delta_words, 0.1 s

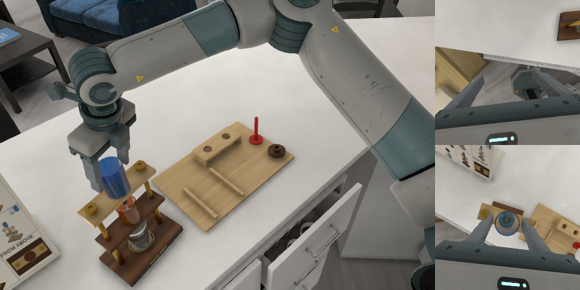R -263 519 466, -23 97 11, 45 0 89, 74. L -373 553 84, 0 100 0, 54 0 84, 128. Base. Camera 829, -5 70 71, 100 7 0

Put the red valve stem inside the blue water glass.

R right 14 up 37 away 2 tipaway 0 L right 0 tipaway 0 B500500500
